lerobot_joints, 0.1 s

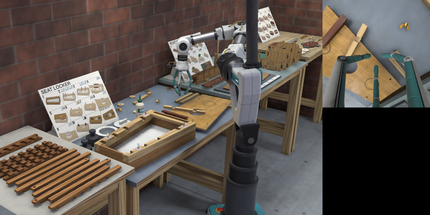R joints 67 127 -75 116 -78 74 -75, 222 -558 100, 2 1 -100, -43 -90 -2, 40, tips 0 -26 199, 23 13 199, -23 13 200. Torso joints 282. Base. Camera 700 1793 971, -14 -92 -37, -99 15 1
{"j1.pos": 66.5, "j2.pos": 127.1, "j3.pos": -74.7, "j4.pos": 115.9, "j5.pos": -77.6, "j6.pos": 74.5, "j7.pos": -75.3, "grip.pos": 23, "thumb_x.pos": 0.0, "thumb_y.pos": -26.0, "thumb_z.pos": 199.3, "index_x.pos": 22.9, "index_y.pos": 13.3, "index_z.pos": 199.3, "middle_x.pos": -22.8, "middle_y.pos": 12.9, "middle_z.pos": 199.5, "t1.pos": 282.3, "forward.pos": 0.0, "left.pos": 0.0, "turn_left.pos": 0.0}

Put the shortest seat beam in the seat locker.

{"j1.pos": 68.8, "j2.pos": 128.3, "j3.pos": -80.5, "j4.pos": 103.5, "j5.pos": -77.0, "j6.pos": 74.6, "j7.pos": -95.9, "grip.pos": 23, "thumb_x.pos": 0.0, "thumb_y.pos": -25.3, "thumb_z.pos": 199.5, "index_x.pos": 22.6, "index_y.pos": 13.4, "index_z.pos": 199.3, "middle_x.pos": -23.5, "middle_y.pos": 13.2, "middle_z.pos": 199.2, "t1.pos": 283.0, "forward.pos": 0.1, "left.pos": 0.1, "turn_left.pos": 0.0}
